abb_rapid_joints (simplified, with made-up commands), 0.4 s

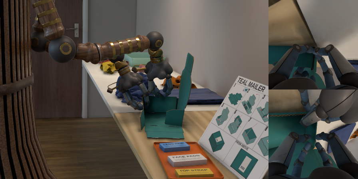R joints 1 16 -34 87 26 -80 -18, 621 127 911, 12 42 -90, 58 70 41, 28, tips 0 -23 179, 24 0 179, 0 24 179, -24 0 179. L joints 5 -18 -14 107 -3 -59 -34, 534 138 829, 50 -8 -86, -62 65 -43, 14, tips 0 8 172, 13 1 173, 2 -26 175, -16 3 174. Torso joints 576. Base. Camera 737 -1822 1323, -12 97 -20, 99 13 3
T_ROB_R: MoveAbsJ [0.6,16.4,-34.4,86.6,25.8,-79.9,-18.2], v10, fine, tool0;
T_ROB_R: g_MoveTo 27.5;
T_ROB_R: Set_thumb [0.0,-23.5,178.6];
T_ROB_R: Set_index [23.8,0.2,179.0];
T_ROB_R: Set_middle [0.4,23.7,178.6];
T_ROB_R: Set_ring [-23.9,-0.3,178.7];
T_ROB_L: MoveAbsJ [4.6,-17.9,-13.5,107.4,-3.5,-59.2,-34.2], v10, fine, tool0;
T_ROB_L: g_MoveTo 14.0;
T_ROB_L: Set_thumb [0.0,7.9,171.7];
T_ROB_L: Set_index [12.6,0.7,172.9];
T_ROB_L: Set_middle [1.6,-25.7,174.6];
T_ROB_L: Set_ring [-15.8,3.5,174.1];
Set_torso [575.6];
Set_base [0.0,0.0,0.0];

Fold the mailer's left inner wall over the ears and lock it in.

T_ROB_R: MoveAbsJ [0.1,17.5,-34.5,82.5,27.1,-77.2,-21.0], v50, fine, tool0;
T_ROB_R: g_MoveTo 27.7;
T_ROB_R: Set_thumb [0.0,-22.7,178.5];
T_ROB_R: Set_index [24.4,0.2,179.0];
T_ROB_R: Set_middle [0.4,23.8,178.6];
T_ROB_R: Set_ring [-24.0,-0.1,178.7];
T_ROB_L: MoveAbsJ [4.6,-17.9,-13.5,107.3,-3.3,-59.0,-34.2], v10, fine, tool0;
T_ROB_L: g_MoveTo 0.0;
T_ROB_L: Set_thumb [0.0,-0.8,165.7];
T_ROB_L: Set_index [-6.3,0.2,159.9];
T_ROB_L: Set_middle [-0.2,-4.1,162.5];
T_ROB_L: Set_ring [5.3,0.0,160.1];
